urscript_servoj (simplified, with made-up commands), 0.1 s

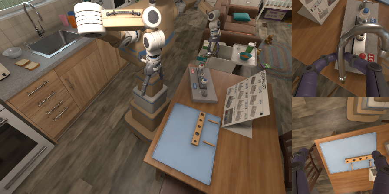R joints 150 49 -128 127 -78 35 69, 296 -337 1163, 0 0 -100, 0 100 0, 126, tips 0 -74 146, 0 74 147. L joints 71 96 -97 105 -34 18 148, 335 456 968, 42 -44 -79, -70 -71 3, 10, tips 0 14 145, 0 -12 145. Torso joints 593. Base. Camera 610 -738 1663, -44 48 -76, 76 65 -2
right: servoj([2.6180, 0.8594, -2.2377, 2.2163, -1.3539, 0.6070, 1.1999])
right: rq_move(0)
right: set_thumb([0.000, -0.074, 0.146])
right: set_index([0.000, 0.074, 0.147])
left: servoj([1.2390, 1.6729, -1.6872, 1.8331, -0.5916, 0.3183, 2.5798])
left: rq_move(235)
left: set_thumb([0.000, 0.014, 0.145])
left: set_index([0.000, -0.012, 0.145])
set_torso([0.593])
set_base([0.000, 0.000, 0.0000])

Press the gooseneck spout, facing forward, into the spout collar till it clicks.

left: servoj([1.1583, 1.6375, -1.8082, 1.8840, -0.2160, 0.3969, 2.5588])
left: rq_move(255)
left: set_thumb([0.000, -0.012, 0.130])
left: set_index([0.000, 0.024, 0.122])
